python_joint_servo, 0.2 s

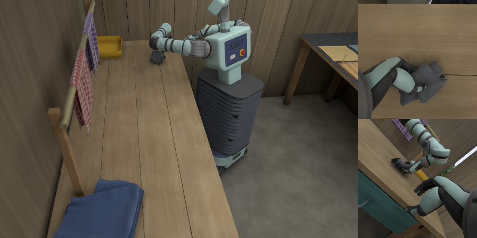R joints 66 63 -59 129 51 -40 49, 473 -34 863, 23 36 -91, 50 76 42, 40, tips 13 13 104, 18 66 105, 4 66 105. L joints 88 47 -70 87 132 -140 37, 518 219 843, -24 83 -50, -13 49 86, 17, tips 12 -22 104, 18 -51 106, 3 -52 106. Torso joints 150. Base. Camera -1019 1434 1893, 55 -52 -66, -66 -75 4
right.servo_j([1.146, 1.099, -1.035, 2.249, 0.888, -0.702, 0.860])
right.gripper.move(0.040)
right.move_thumb(0.013, 0.013, 0.104)
right.move_index(0.018, 0.066, 0.105)
right.move_middle(0.004, 0.066, 0.105)
left.servo_j([1.544, 0.813, -1.225, 1.519, 2.312, -2.439, 0.653])
left.gripper.move(0.017)
left.move_thumb(0.012, -0.022, 0.104)
left.move_index(0.018, -0.051, 0.106)
left.move_middle(0.003, -0.052, 0.106)
torso.move(0.150)
base.move(0.000, 0.000, 0.000)

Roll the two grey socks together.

right.gripper.move(0.041)
right.move_thumb(0.013, 0.012, 0.105)
right.move_middle(0.004, 0.066, 0.106)
left.servo_j([1.555, 0.813, -1.231, 1.517, 2.323, -2.442, 0.657])
left.gripper.move(0.043)
left.move_thumb(0.013, -0.011, 0.104)
left.move_index(0.018, -0.069, 0.105)
left.move_middle(0.003, -0.067, 0.105)
